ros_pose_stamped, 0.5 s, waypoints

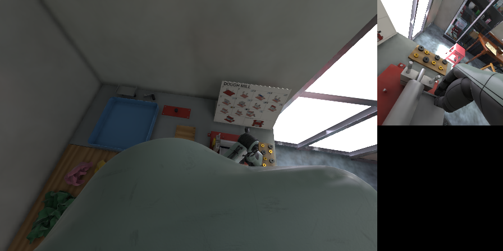R 179 -414 884, 14 16 -98, -65 -73 -21, 3, tips 18 44 149, 28 64 149, 11 67 150, -13 51 67. Base. Camera 89 -22 1751, 43 -15 -89, -34 -94 0
pose: {position: {x: 0.1790, y: -0.4145, z: 0.8842}, orientation: {x: -0.930, y: 0.353, z: -0.035, w: 0.101}}
gripper: {position: 0.0028}
thumb: {thumb_x: 0.0179, thumb_y: 0.0437, thumb_z: 0.1490}
index: {index_x: 0.0276, index_y: 0.0639, index_z: 0.1492}
middle: {middle_x: 0.0108, middle_y: 0.0673, middle_z: 0.1498}
ring: {ring_x: -0.0135, ring_y: 0.0513, ring_z: 0.0671}
base: {forward: 0.0000, left: 0.0000, turn_left: 0.000}

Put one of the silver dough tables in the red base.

pose: {position: {x: 0.1790, y: -0.4148, z: 0.8845}, orientation: {x: -0.929, y: 0.353, z: -0.035, w: 0.102}}
gripper: {position: 0.0196}
thumb: {thumb_x: 0.0193, thumb_y: 0.0364, thumb_z: 0.1491}
index: {index_x: 0.0293, index_y: 0.0743, index_z: 0.1500}
middle: {middle_x: 0.0092, middle_y: 0.0753, middle_z: 0.1500}
ring: {ring_x: -0.0134, ring_y: 0.0497, ring_z: 0.0763}
